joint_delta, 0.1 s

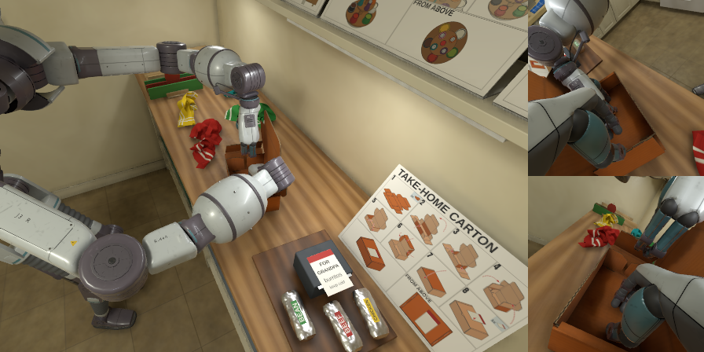R joints 93 27 -74 72 107 -71 -60, 771 -3 885, -9 6 -99, -12 99 7, 30, tips 21 33 153, 30 83 154, 5 83 155. L joints 102 36 -73 91 85 -88 -27, 739 118 1005, -7 40 -92, -16 90 40, 19, tips 22 -37 154, 30 -76 155, 6 -76 155. Torso joints 463. Base. Camera 748 -696 1659, 5 71 -70, 100 -6 2

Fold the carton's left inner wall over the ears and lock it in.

R483499504491507509481510t501490501i500500500m500500500 L494527529527510526488511t500506499i500491500m500492500 T499 B500500500
